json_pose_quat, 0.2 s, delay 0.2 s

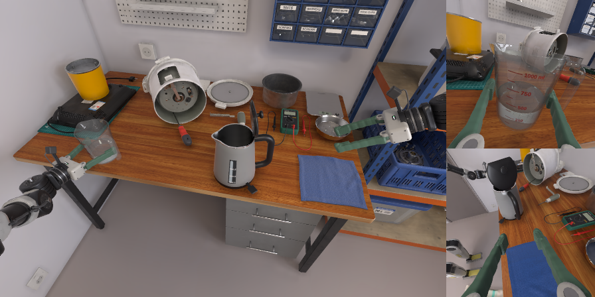R 771 -229 972, 9 79 -61, 99 -12 0, 60. L 731 623 806, 97 -21 -12, -21 -98 0, 115. Camera 195 16 1456, 68 14 -71, 20 -98 0
{"right": {"position": [0.771, -0.229, 0.972], "rotation": [0.294, -0.669, -0.596, -0.331], "gripper": 0.060}, "left": {"position": [0.731, 0.623, 0.806], "rotation": [0.070, 0.745, -0.078, 0.659], "gripper": 0.115}}

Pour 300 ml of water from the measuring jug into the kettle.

{"left": {"position": [0.732, 0.624, 0.818], "gripper": 0.105}}
